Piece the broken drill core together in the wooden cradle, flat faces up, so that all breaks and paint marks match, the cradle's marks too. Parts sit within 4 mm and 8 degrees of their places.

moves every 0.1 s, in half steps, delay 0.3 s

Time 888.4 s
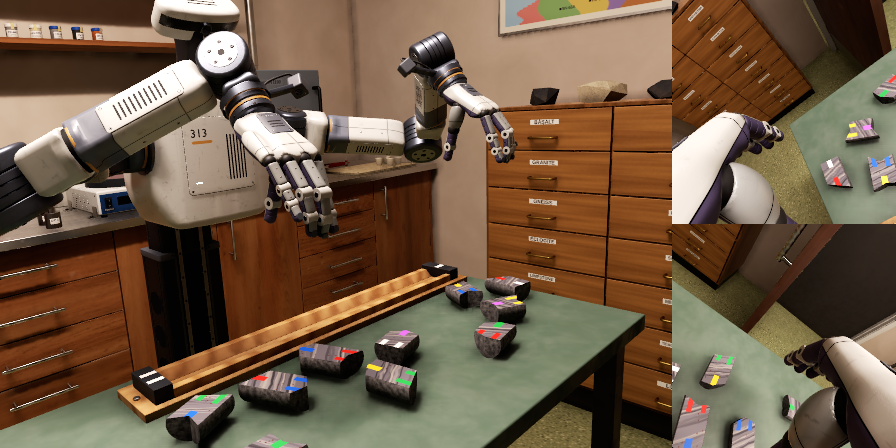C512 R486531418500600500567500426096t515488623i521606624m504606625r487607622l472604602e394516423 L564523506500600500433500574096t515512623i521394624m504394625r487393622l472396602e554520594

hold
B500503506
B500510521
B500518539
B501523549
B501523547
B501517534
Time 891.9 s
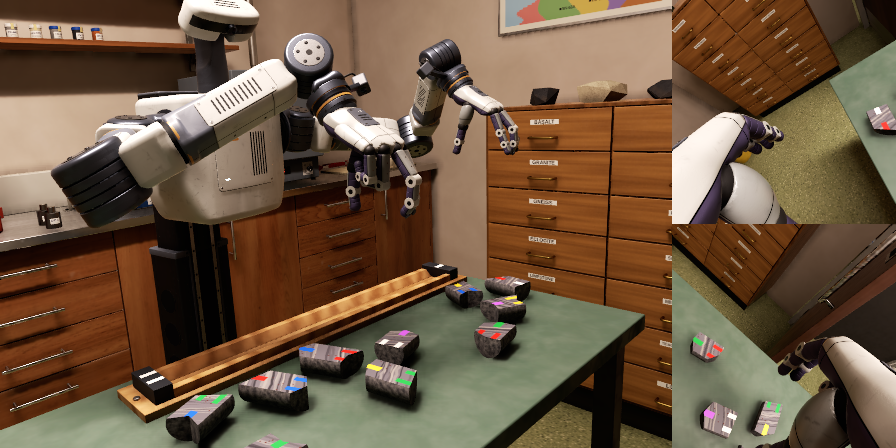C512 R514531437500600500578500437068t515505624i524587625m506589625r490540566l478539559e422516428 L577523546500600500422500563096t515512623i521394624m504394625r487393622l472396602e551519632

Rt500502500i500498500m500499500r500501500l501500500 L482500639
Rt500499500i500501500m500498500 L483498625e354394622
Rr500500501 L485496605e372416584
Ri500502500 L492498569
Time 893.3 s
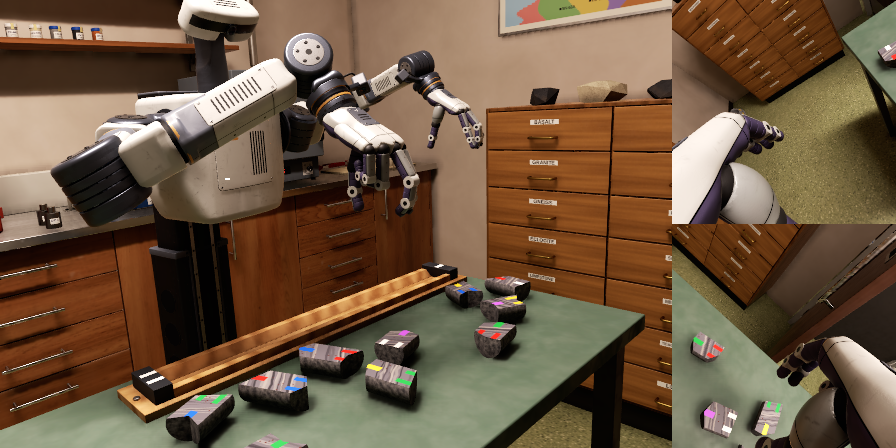C512 R514531437500600500578500437061t515509624i524585625m506585625r490540566l479539559e422516428 L571523588500600500422500563096t515512623i521394624m504394625r487393622l472396602e512495672

R527514545525496490500e503500500
R531514557532496489500e507504502
R537514568540494488500e511510504
R539514579547496488500e511510504
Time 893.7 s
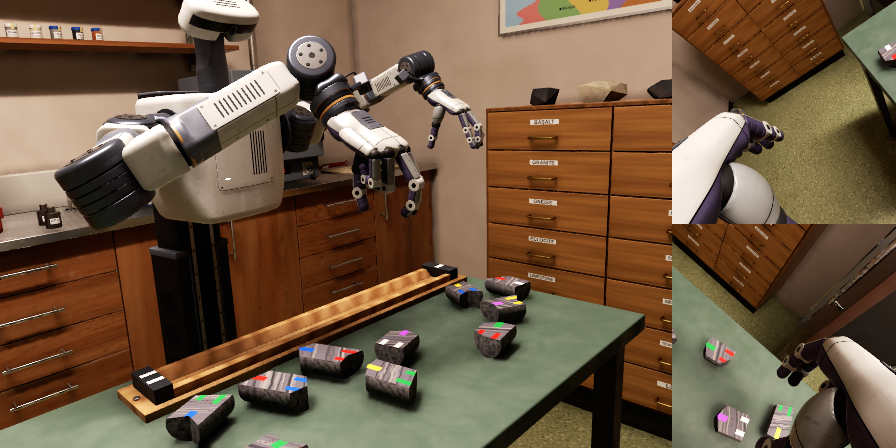C512 R517533442503600509579503439061t515509624i524585625m506585625r490540566l479539559e423517428 L571523588500600500422500563096t515512623i521394624m504394625r487393622l472396602e512495672

R541510588555498486500e508512504
R542502595563500485500e512514505
R542492602571502486500e516516507
R542482605579506489500e516518507
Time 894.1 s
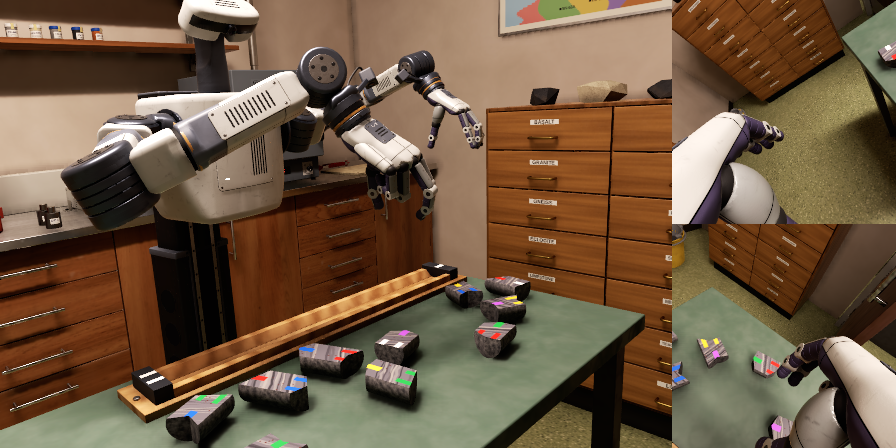C512 R525535457510593535581512443061t515509624i524585625m506585625r490540566l479539559e426519429 L571523588500600500422500563096t515512623i521394624m504394625r487393622l472396602e512495672

R542470602589510492500e514518507
R544456595597514496500e518518509
R547446583604518500500e519522510
R549438563609522507500e520524512
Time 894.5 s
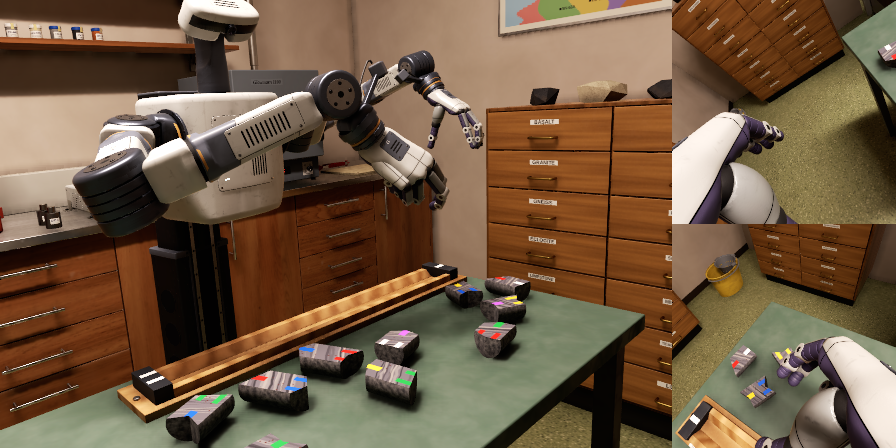C512 R533532478518565574582531452061t515509624i524585625m506585625r490540566l479539559e429522430 L571523588500600500422500563096t515512623i521394624m504394625r487393622l472396602e512495672

R554432541614528513500e517524512
R560436516618532518500e517522512
R565444488624534522500e519522513
R571462460628538527500e520524515
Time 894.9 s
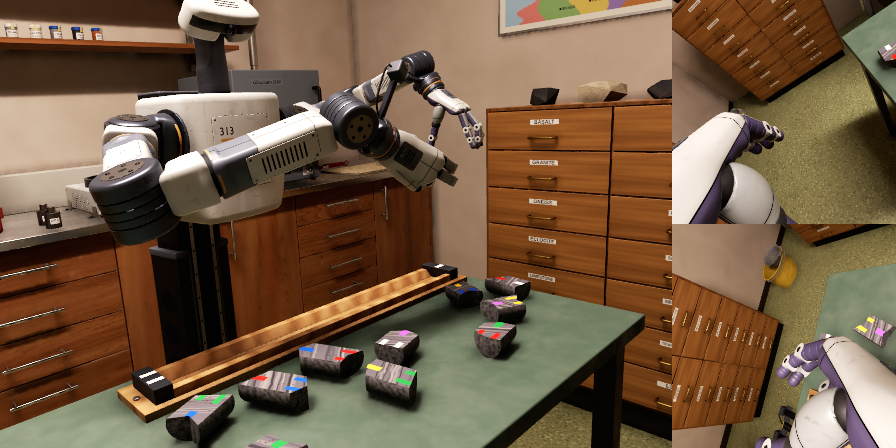C512 R543519494529504596576559474061t515509624i524585625m506585625r490540566l479539559e433526432 L571523588500600500422500563096t515512623i521394624m504394625r487393622l472396602e512495672

R575486434629542534500e521524516
R575514418628544540500e521524516
R570540412624542544500e527516517
R564562417616540544500e528514518
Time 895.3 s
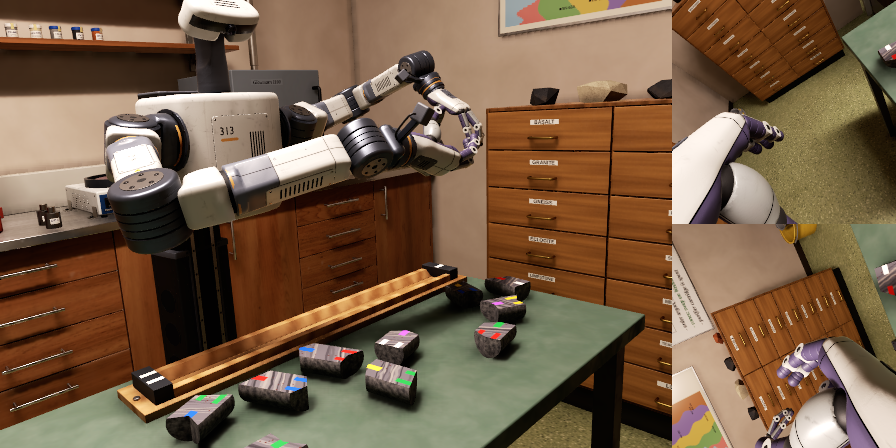C512 R556507489554443562563576515061t515509624i524585625m506585625r490540566l479539559e437530435 L571523588500600500422500563096t515512623i521394624m504394625r487393622l472396602e512495672

R555576429608538544500e530504517
R548590442602536546500e534500519
R540596457596534545500
R530606470590534547500
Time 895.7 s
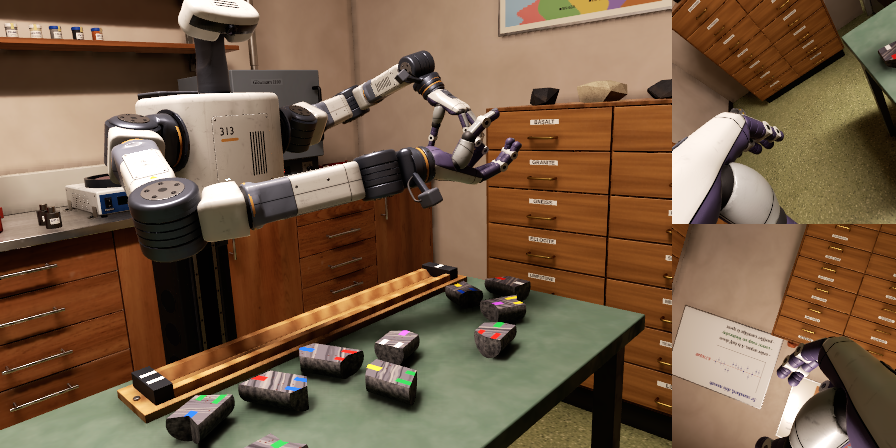C512 R571515470580440491553562557061t515509624i524585625m506585625r490540566l479539559e442533439 L571523588500600500422500563096t515512623i521394624m504394625r487393622l472396602e512495672

R519614482588534547500
R511610494580534548500
R505600503575534547500
R504578512567532544500
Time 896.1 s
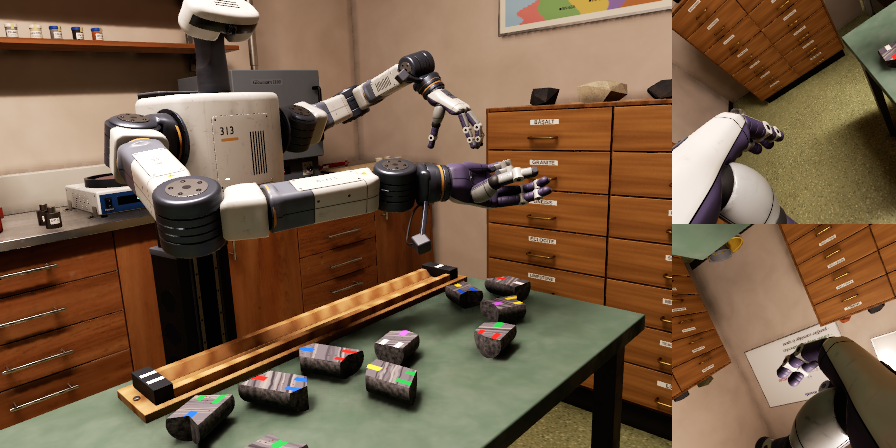C512 R578536461584487447554535577061t515509624i524585625m506585625r490540566l479539559e448532443 L571523588500600500422500563096t515512623i521394624m504394625r487393622l472396602e512495672

R506562521560530542500
R509540526554526538500e548466530
R511522532549524535500e547458532
R509510536547520532500e544458531
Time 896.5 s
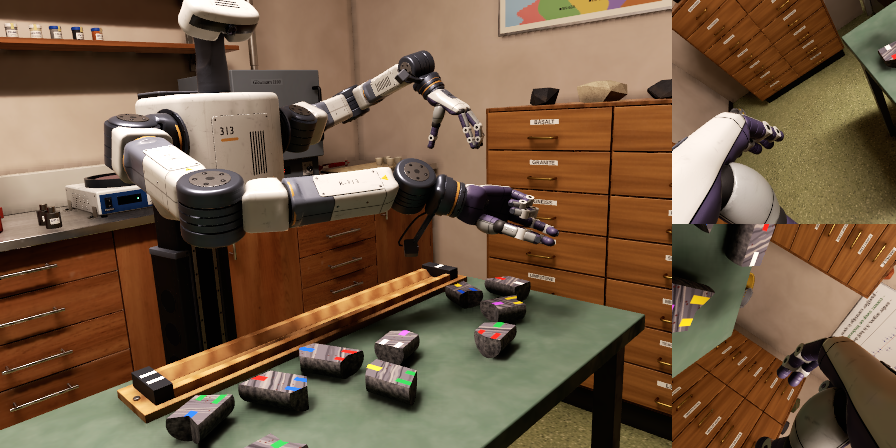C512 R579556461567539436564515576061t515509624i524585625m506585625r490540566l479539559e456529447 L571523588500600500422500563096t515512623i521394624m504394625r487393622l472396602e512495672

R507504543544518529500e539464532
R505498545540516527500e538468534
R504494549539514525500e535468533
R502490550535512523500e532470533
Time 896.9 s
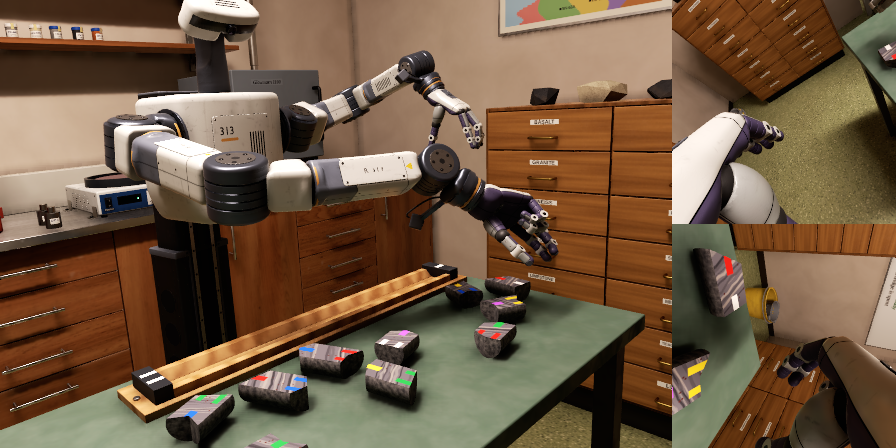C512 R580562467544571446572507569061t515509624i524585625m506585625r490540566l479539559e465522454 L571523588500600500422500563096t515512623i521394624m504394625r487393622l472396602e512495672

R501486548532512520500e527472530
R500484547531510519500e523476528
R499482542527508517500e522480526
R499482540523506515500e517482524
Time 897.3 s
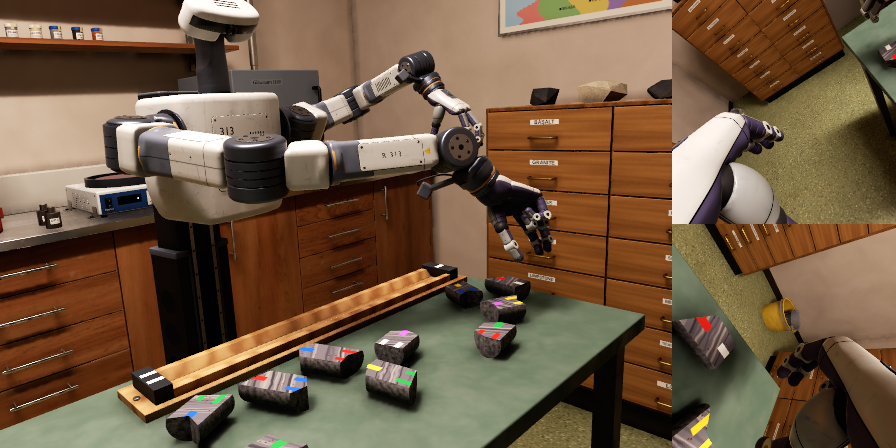C512 R580562477527589462578503563061t515509624i524585625m506585625r490540566l479539559e471516460 L571523588500600500422500563096t515512623i521394624m504394625r487393622l472396602e512495672

R498484535520506512500e512486518
R498486530518504509500e511482514
R498488523514502507500
R500490516509502505500
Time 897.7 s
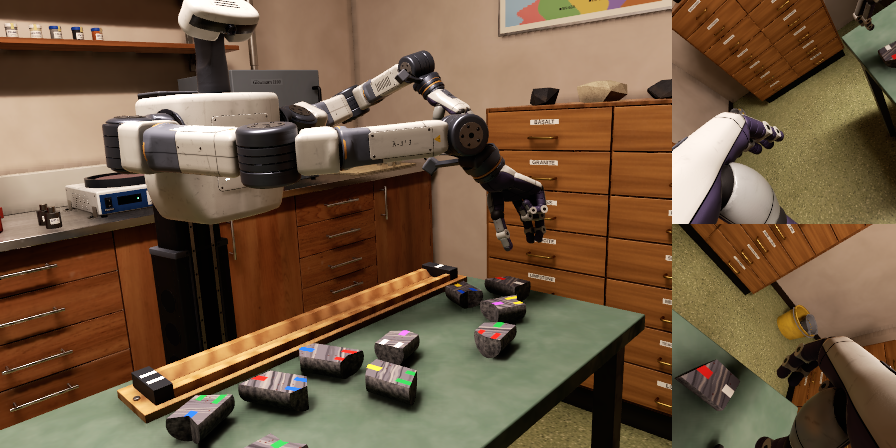C512 R579559486515596477581501559061t515509624i524585625m506585625r490540566l479539559e474512464 L571523588500600500422500563096t515512623i521394624m504394625r487393622l472396602e512495672

R499494511
hold
hold
R500500500
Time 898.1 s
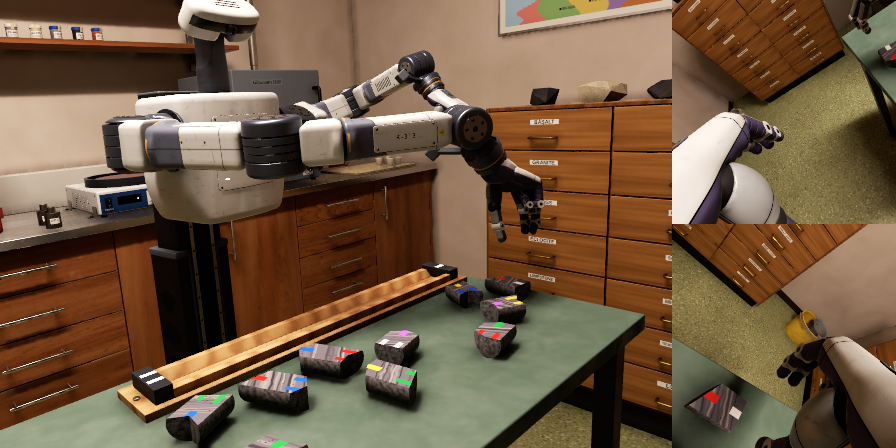C512 R578557491510598485582500557061t515509624i524585625m506585625r490540566l479539559e475511466 L571523588500600500422500563096t515512623i521394624m504394625r487393622l472396602e512495672

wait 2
R500528503
R500556503501500502500
R497578505
R495576504
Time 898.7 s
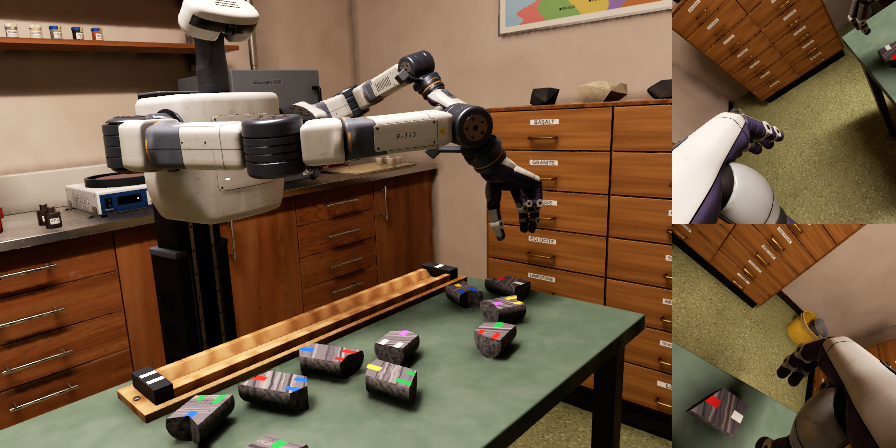C512 R578556491510598485582500557061t515509624i524585625m506585625r490540566l479539559e475511466 L571523588500600500422500563096t515512623i521394624m504394625r487393622l472396602e512495672

R494564508
R494550505e497522500
R495546507e498518501
R495546504e500520503
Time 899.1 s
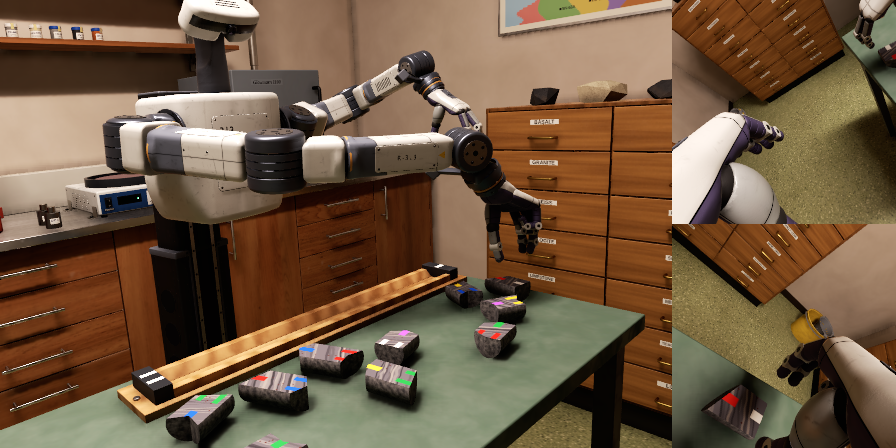C512 R578570492509599486582500557061t515509624i524585625m506585625r490540566l479539559e475519467 L571523588500600500422500563096t515512623i521394624m504394625r487393622l472396602e512495672

R498540504
R500528500
R500514500
hold
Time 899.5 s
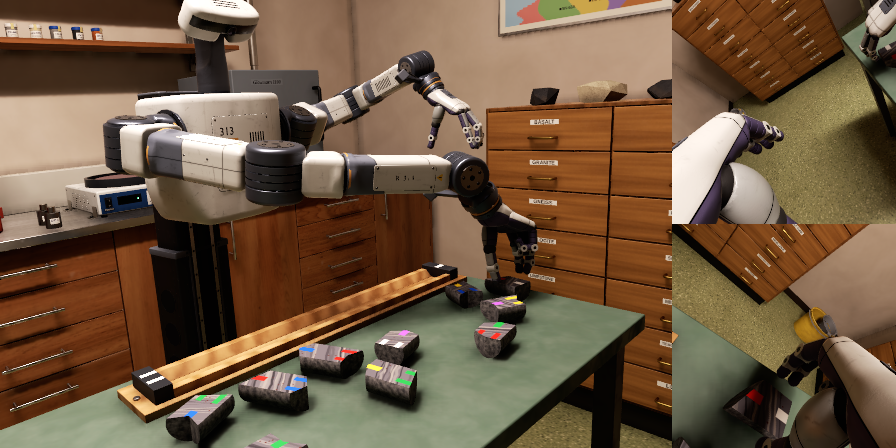C512 R577579493509599486582500557061t515509624i524585625m506585625r490540566l479539559e475523467 L571523588500600500422500563096t515512623i521394624m504394625r487393622l472396602e512495672

hold
hold
Rt500506500i500494500m500494500
Rt500512500i500488500m500488500
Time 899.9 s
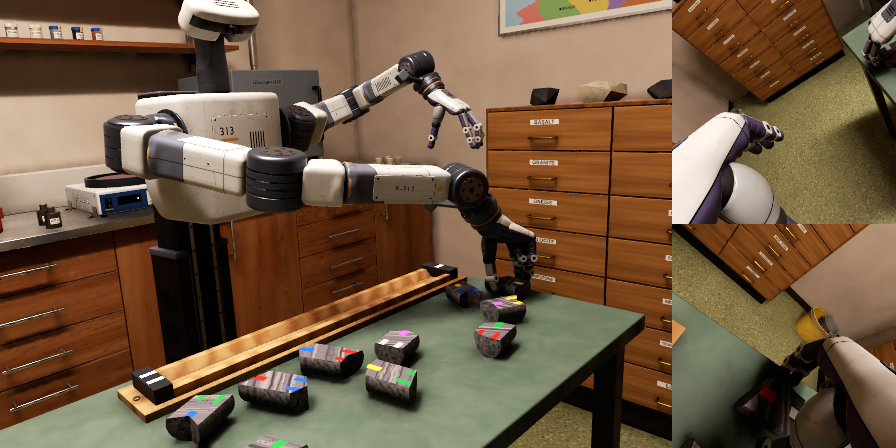C512 R577582493510599486582500557061t515509624i524585625m506585625r490540566l479539559e475524468 L571523588500600500422500563096t515512623i521394624m504394625r487393622l472396602e512495672

Rt500512500i500488500m500488500
Rt500506500i500493500m500497500
Rt501510498i500497499m500497498r500500499l500500499
Rt502527493i499489498m500489496r500500497l500500497
Rt504542485i498481495m499481493
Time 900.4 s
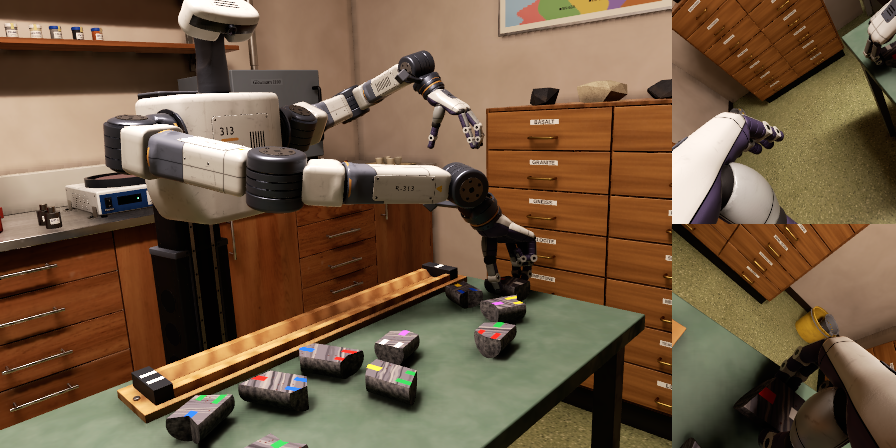C512 R577582493510599486582500557044t515517625i524576626m506575626r490540566l479539559e475524468 L571523588500600500422500563096t515512623i521394624m504394625r487393622l472396602e512495672

Ri498479495r500500497
R500498500t504542483i497475493m499476492r500500497l501501498
R500488500l501501498
R500470500i498475493r500500497l501501498
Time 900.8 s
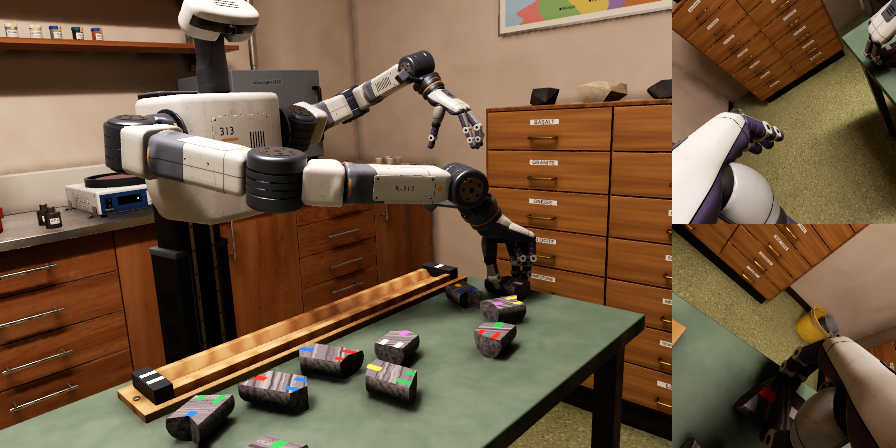C512 R577582493510599486582500557041t515520624i524576625m506576625r490540563l479540557e475524468 L571523588500600500422500563096t515512623i521394624m504394625r487393622l472396602e512495672

R498438501502496499500r500500497l500500498
R495416504502492499500 L498500501
R482420510500476500500t504542484i498476494m499478492r500501497l500500498
R466446518500458500500t503540485i498477494m499479493l500501498e491482479
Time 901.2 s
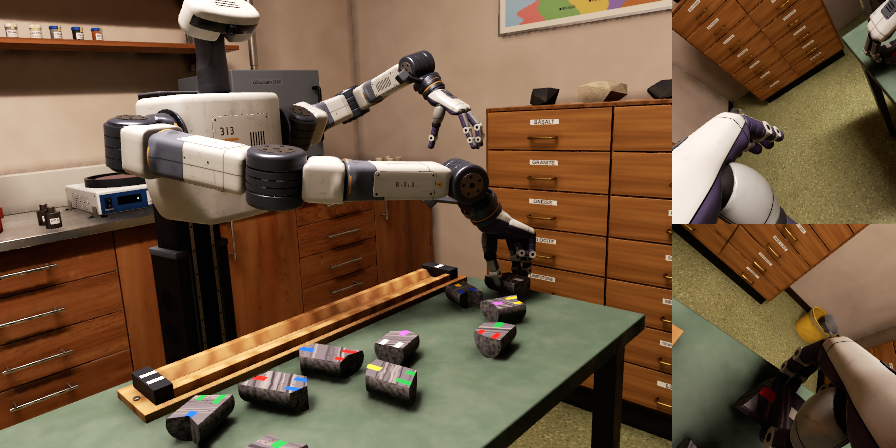C512 R577577493510599486582500558041t516520624i524575625m506575625r490540560l479541554e474522466 L571523587500600500422500563096t515512623i521394624m504394625r487393622l472396602e512495672

R448474525500434500500t503539486i497478495e485504479
R439490529500420500500t503537487i497480495m499481494r500501499l500501499e490514488
R431498536500408500500t503535488i498481495e496520498
R429500537500406500500t503534489m500482494r499501499e505516509
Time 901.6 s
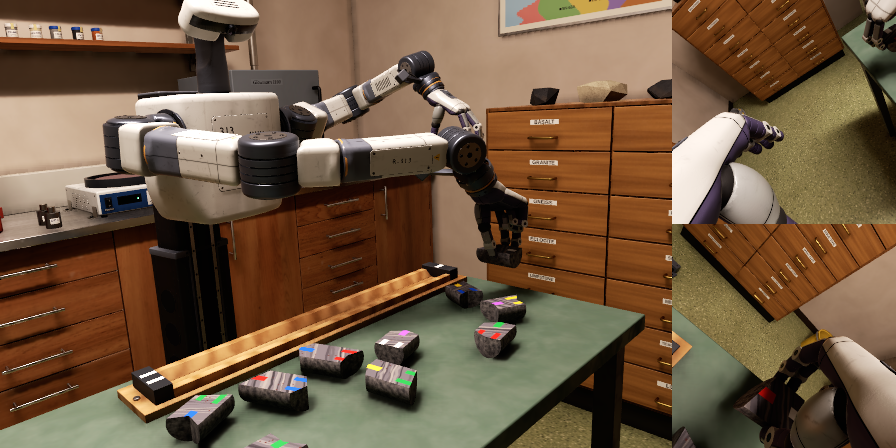C512 R571565496513598489565500576041t515519624i524575625m506575625r490541557l478541552e472518462 L571523588500600500422500563096t515512623i521394624m504394625r487393622l472396602e512495672

R428502538501404502500t503533489r499501499e510500515
R428504538501406502500i498482496m500483495e517478517
R431506536501406502500e517478524
R431508536500408500500t503536488i498481495m499482494r500501499e521492529
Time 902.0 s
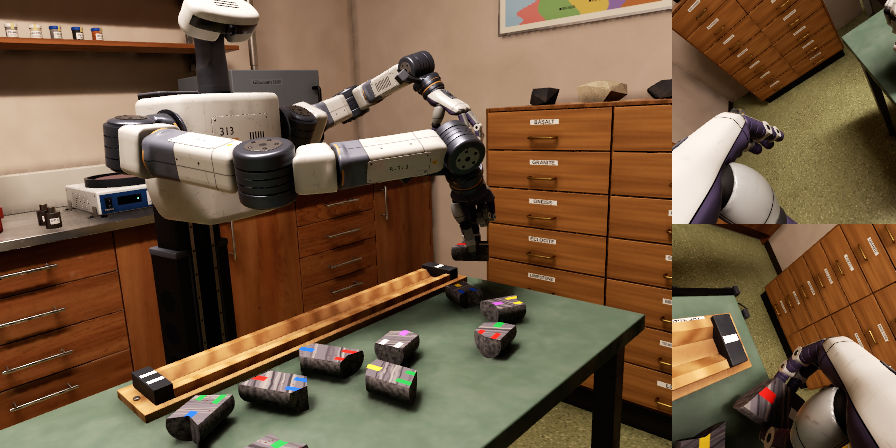C512 R558565503518598498510500600041t515519624i524575625m507575625r490542556l478542551e472521463 L571523588500600500422500563096t515512623i521394624m504394625r487393622l472396602e512495672

R437512533500414503500t503538487i498480495m499480494e518500534
R446512529500426503500
R462510520500450503500
R479506512500472500500
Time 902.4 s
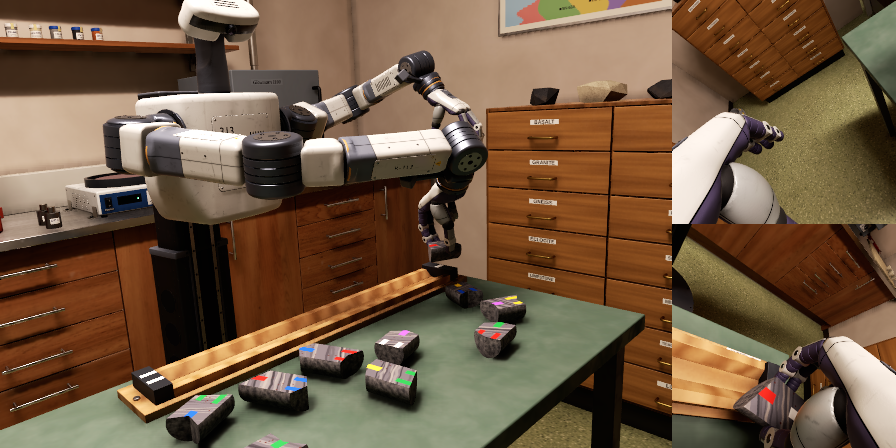C512 R545567510516598508452500588041t515519624i524575625m507575625r490543556l478542551e475518467 L571523588500600500422500563096t515512623i521394624m504394625r487393622l472396602e512495672

R490504503500488500500t503537487m499481493
R496500501t503536488
hold
hold
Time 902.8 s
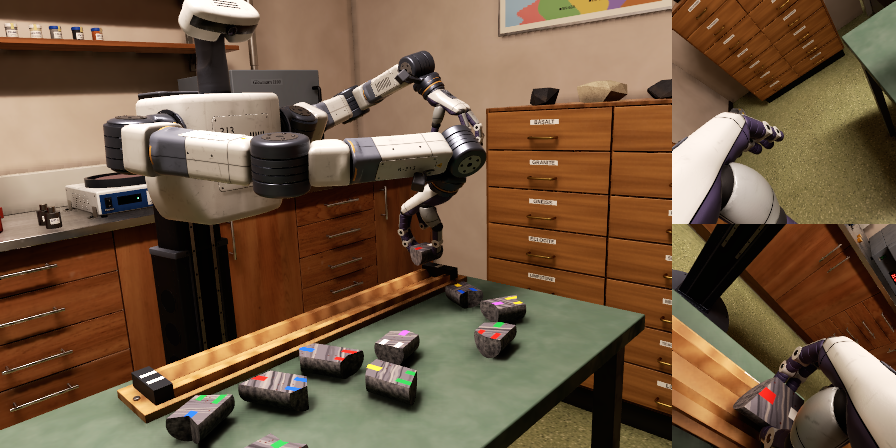C512 R540568513513598512432500574041t515519624i524575625m507575625r490543556l478542551e477519470 L571523588500600500422500563096t515512623i521394624m504394625r487393622l472396602e512495672

R500512503
R501526504498502501500
R500540503
R501542502
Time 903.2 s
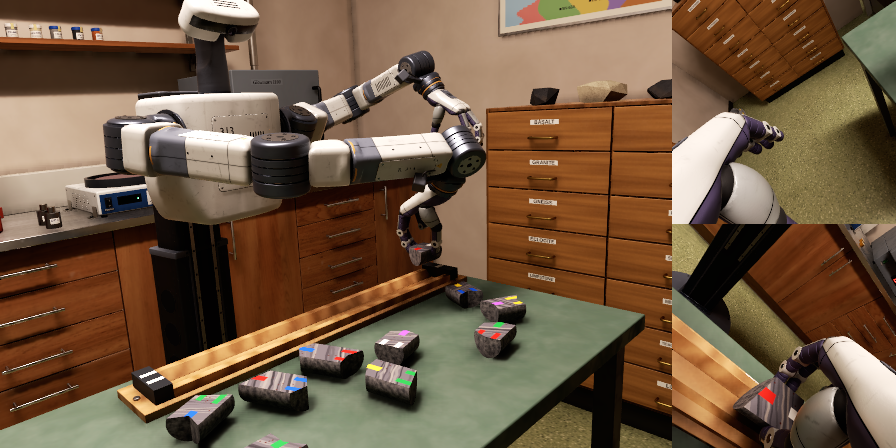C512 R540569513513598512432500573041t515519624i524575625m507575625r490543556l478542551e477519470 L571523588500600500422500563096t515512623i521394624m504394625r487393622l472396602e512495672

R503538500
R505526503
R505516506
R505508506
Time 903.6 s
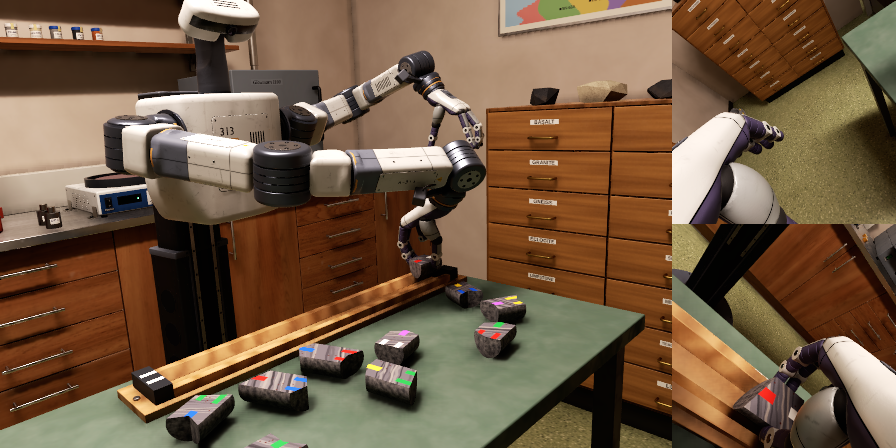C512 R540577514512599511433500574041t515519624i524575625m507575625r490543556l478542551e477523472 L571523588500600500422500563096t515512623i521394624m504394625r487393622l472396602e512495672

hold
hold
hold
R500500500t503528493i498486497m499486496
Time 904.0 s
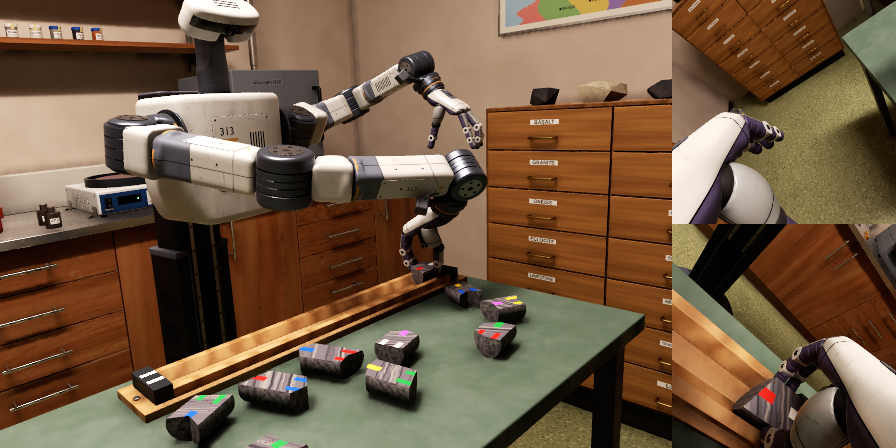C512 R541579515512599511433500574041t515519624i524575625m507575625r490543556l478542551e478524474 L571523588500600500422500563096t515512623i521394624m504394625r487393622l472396602e512495672

Rt501510499i499495500m500495499
Rt500499500i500501500m500501500
Rt500497500i500503500m500503500
Rt500496500i500505500m500505500
Rt500488499i500512499m500512499r500498504l501498502
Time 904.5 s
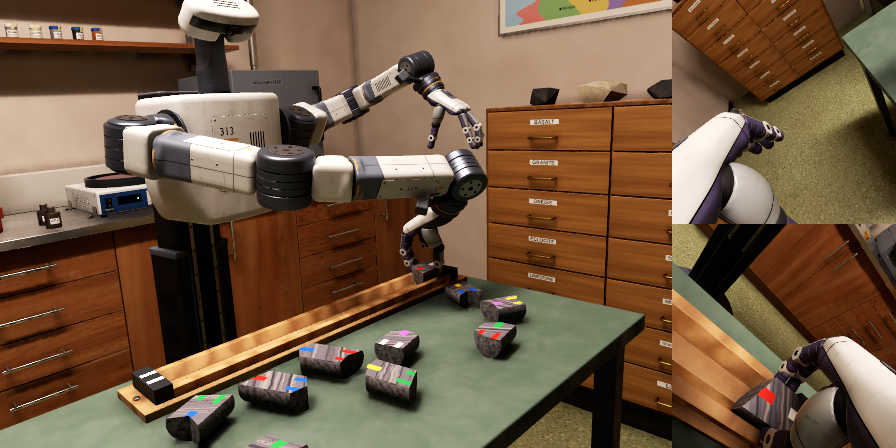C512 R541579515512599511433500574043t516517625i524576626m507575625r490543556l478542551e478524474 L571523588500600500422500563096t515512623i521394624m504394625r487393622l472396602e512495672

Rt499491500i500509500m500509500r500499504l500499503
Rt500495500i500504500m499504500r500498507l501498506
Rt500501500
R500490500r500500504l500500503
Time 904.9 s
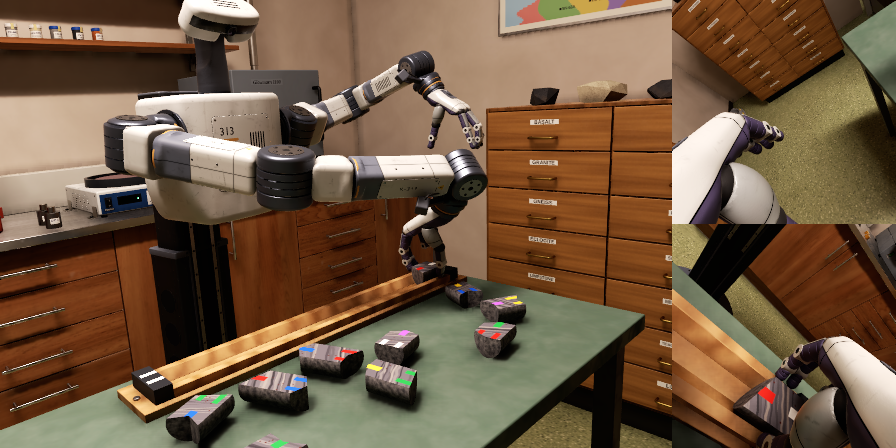C512 R541579515512599511433500574063t515508624i524586625m507586625r490541559l478540553e478524474 L571523588500600500422500563096t515512623i521394624m504394625r487393622l472396602e512495672

R499476498r500500502l500500502e499482493
R499452496r500500502l500500502e497468487
R494434489500502500500r500500502
R481438467498510501500r500500502
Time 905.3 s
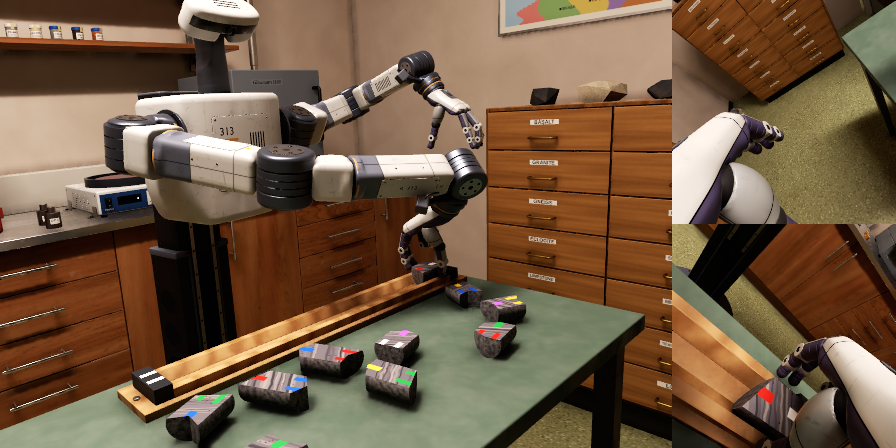C512 R541577515512599511433500574062t515508624i524586626m506585625r490541564l478540558e478523473 L571523588500600500422500563096t515512623i521394624m504394625r487393622l472396602e512495672

R463458439498520501500
R447480407498530504500e428496396
R433494387498534504500e412498389
R426500372498538507500e399500392
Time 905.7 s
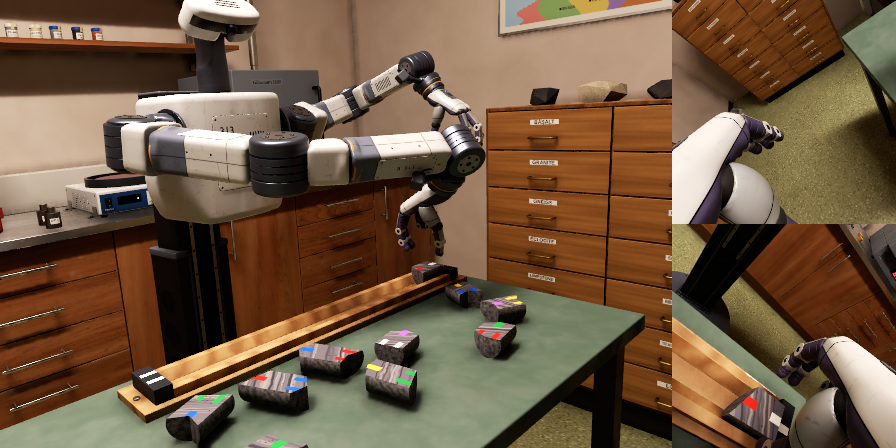C512 R538566509513599509437501578062t515508624i524586626m506585625r490541566l478539559e474518464 L571523588500600500422500563096t515512623i521394624m504394625r487393622l472396602e512495673

R422500370498540507500e388502401
R425500370498542507500e386500415
R425500370498540507500e386498427
R425500370499540506500e388496439
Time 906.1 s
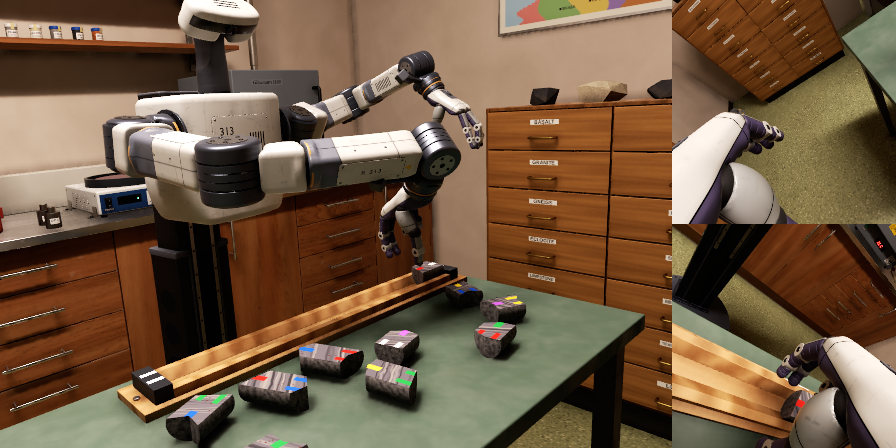C512 R525565486511599505458500591062t515508624i524586626m506585625r490541566l478539559e455518444 L571523588500600500422500563096t515512623i521394624m504394625r487393622l472396602e512495673

R425500370499540506500e393498451
R425500370499540506500e400494460
R425500370498540507500e405492469
R425502370498540507500e409490477
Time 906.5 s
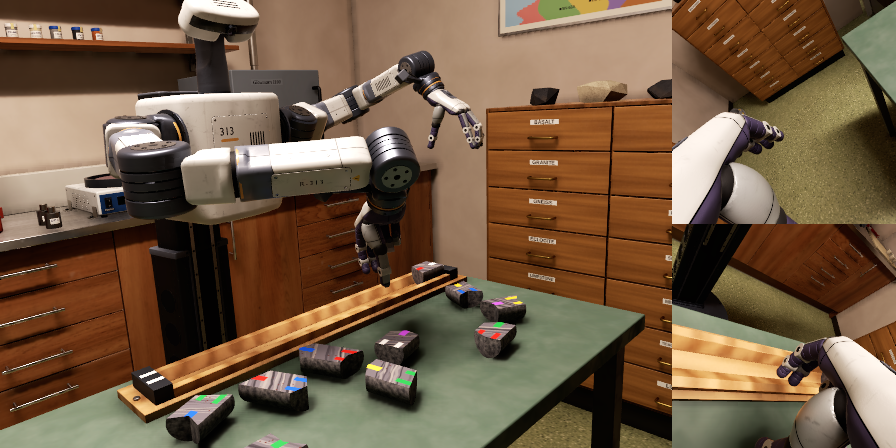C512 R510565461509600502484500599062t515508624i524586626m506585625r490541566l478539559e433517431 L571523588500600500422500563096t515512623i521394624m504394625r487393622l472396602e512495673

R425504370501540507500
R426510372501540507500
R426516372501540507500
R434518384499536506500e451498496
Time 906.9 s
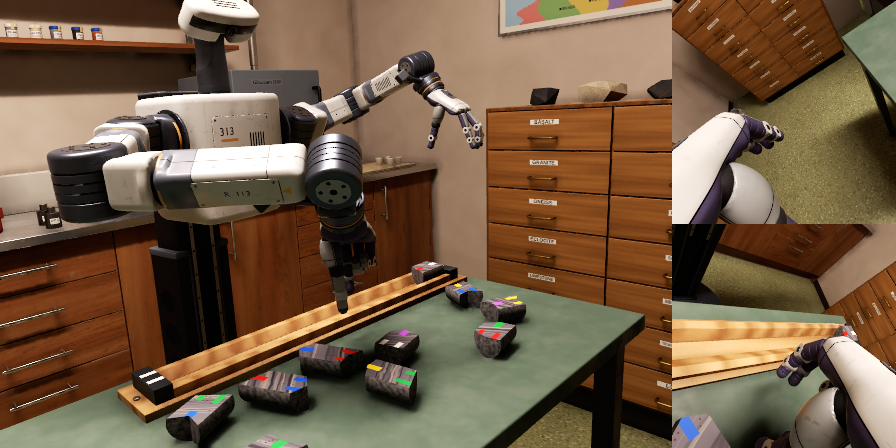C512 R495566436505600500511500599062t515508624i524586626m506585625r490541566l478539559e416516426 L571523588500600500422500563096t515512623i521394624m504394625r487393622l472396602e512495673

R443518399501530504500e466498499
R463512432500520503500e482496500
R478508461500512503500
R493504485
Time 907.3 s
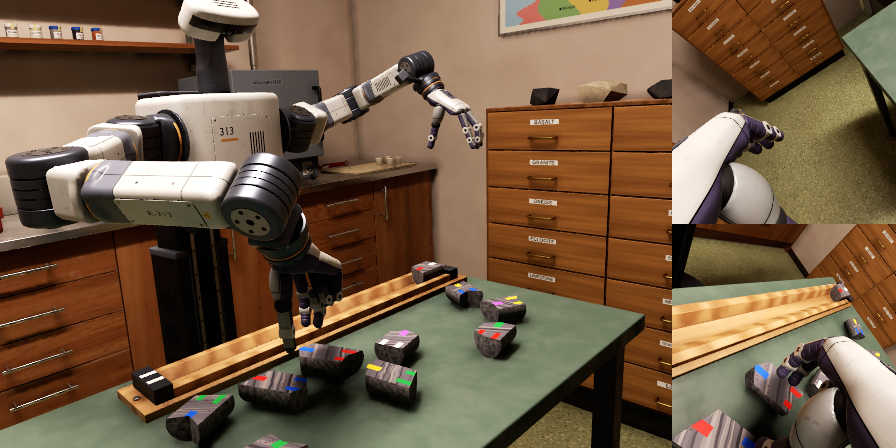C512 R482569413501600500534500594062t515508624i524585626m506585625r490541566l478539559e406516425 L571523588500600500422500563096t515512623i521394624m504394625r487393622l472396602e512495672

hold
hold
hold
R494516502
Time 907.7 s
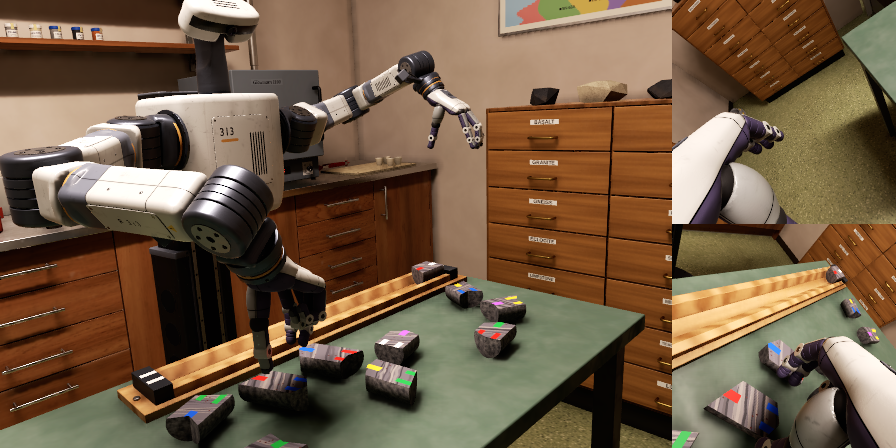C512 R479570408500600500539500592062t515508624i524585626m506585625r490541566l478539559e405516425 L571523588500600500422500563096t515512623i521394624m504394625r487393622l472396602e512495672

R489536506
R484552508
R485552507500502497500
R490544503
R496532501
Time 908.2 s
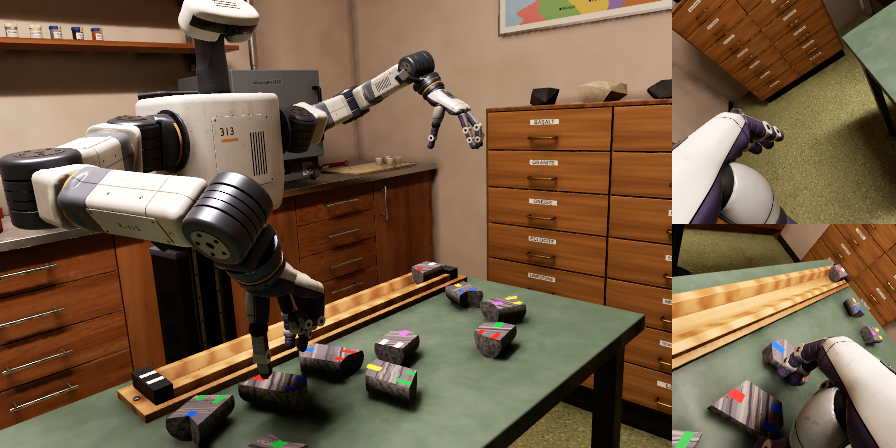C512 R478574409500600500539500592062t515508624i524585626m506585625r490541566l478539559e403519426 L571523588500600500422500563096t515512623i521394624m504394625r487393622l472396602e512495672

hold
R500508500
hold
hold
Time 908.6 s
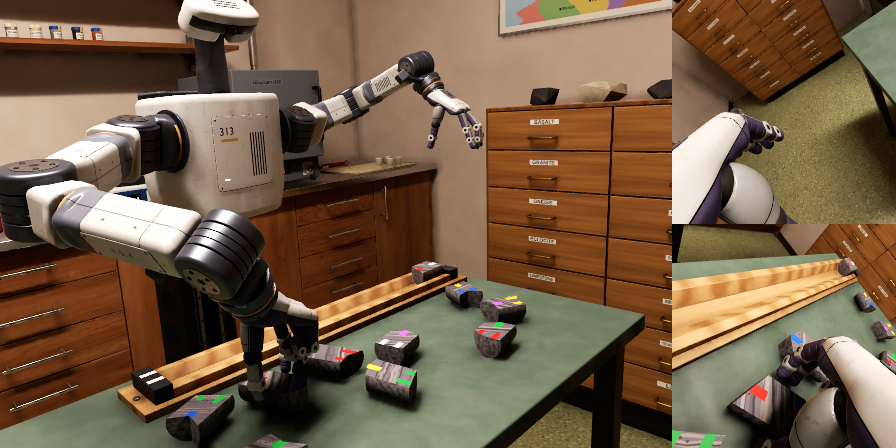C512 R476582409501600500540500592062t515508624i524585626m506585625r490541566l478539559e402521426 L571523588500600500422500563096t515512623i521394624m504394625r487393622l472396602e512495672

Rt500513500i500489500m500488500
hold
Rt500512500i500488500m500488500
Rt500501500i500500499m500499500
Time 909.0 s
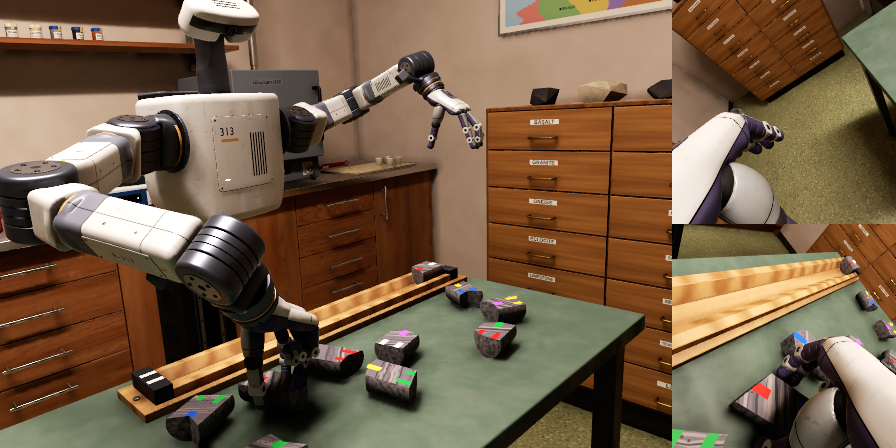C512 R476582409501600500540500592057t515511624i524583626m506583625r490541566l478539559e402522426 L571523588500600500422500563096t515512623i521394624m504394625r487393622l472396602e512495672

R500500500t501518496i499493498m500493497r500500498l501500498
Rt503535489i498486496m500485494r500500497
Rt504542484i498480495m500480492l501500497
Rt504539486r500500497
R500492500t504542483i498476494m499476491r500500497l500500498
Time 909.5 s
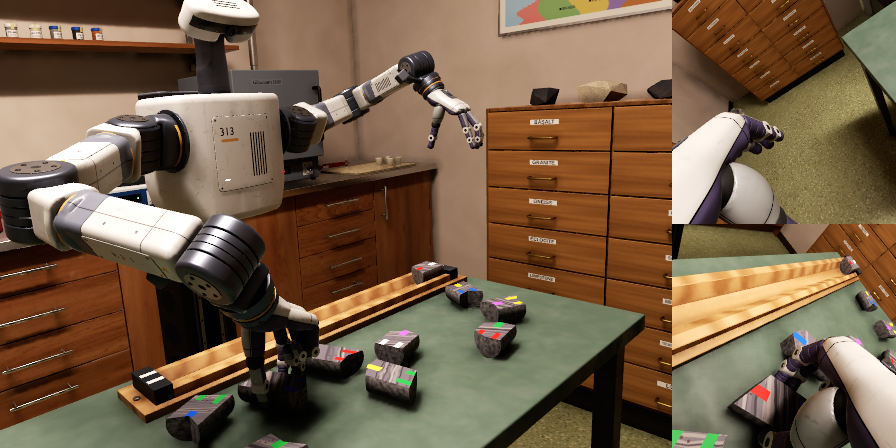C512 R476582409501600500540500592043t515519624i524576625m506576625r490541565l479539558e402522426 L571523588500600500422500563096t515512623i521394624m504394625r487393622l472396602e512495672

R500480500l500500498
R501454502498500501500r500500497l500500498
R502424506498502501500e493468495
R512412521500512500500m499476492r500501497l500501498e483460495
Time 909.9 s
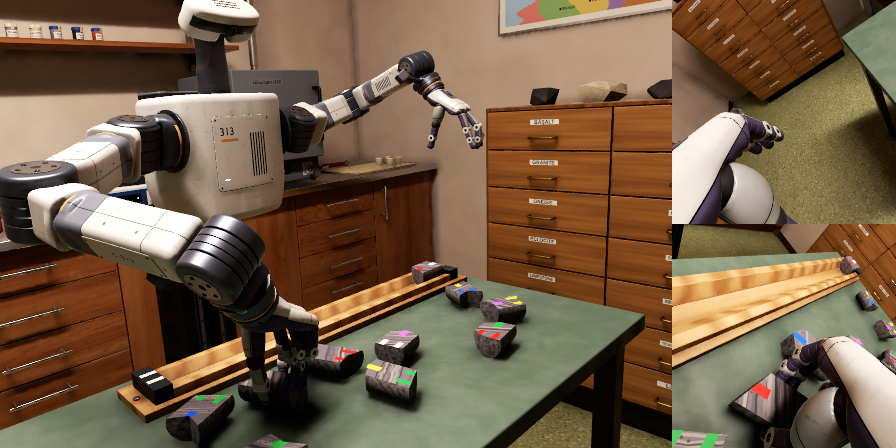C512 R476582409501600500540500592041t515520624i524576625m507576625r490540562l479540556e402521426 L571523588500600500422500563096t515512623i521394624m504394625r487393622l472396602e512495672

R525430547500528500500
R543460578500546500500
R558482605500564500500t504541484i497478495m499478492r500501498l500501498
R567492620502574499500t504539485i497479495
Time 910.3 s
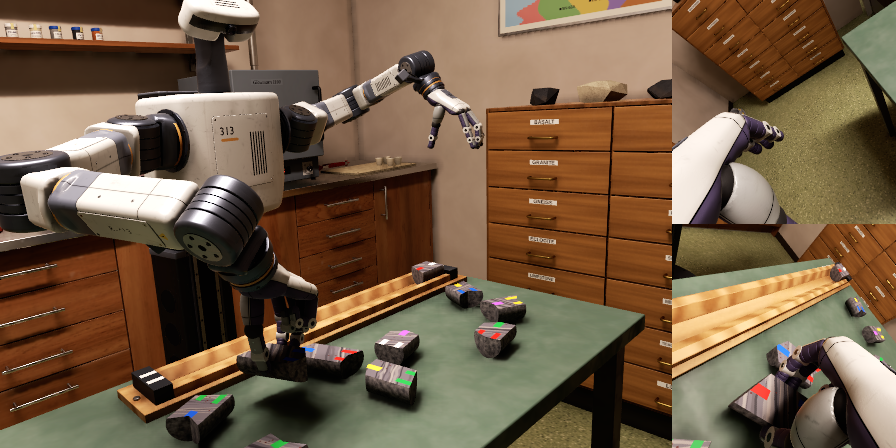C512 R478569411500600499544500590041t515520624i524575625m507576625r490541559l479540553e398515425 L571523588500600500422500563096t515512623i521394624m504394625r487393622l472396602e512495672

R567498623502576499500t504538486i498480495m499479492
R566498619502572499500t504537487i498480496m499480493r499501499e502482499
R563498611500568500500i498481496
R560498606500564500500t503536488
